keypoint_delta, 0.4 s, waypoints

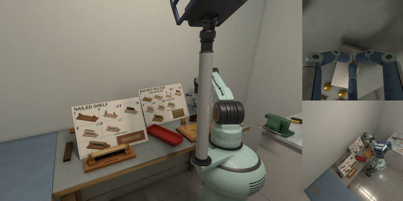R 424 611 1436, -1 100 0, 78 0 63, 15, tips 0 -16 132, 13 8 133, -13 8 133. Base. Camera 634, 0 35 94, 100 0 0

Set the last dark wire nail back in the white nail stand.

R500500500511500509488500491t500508500i493495500m507496500
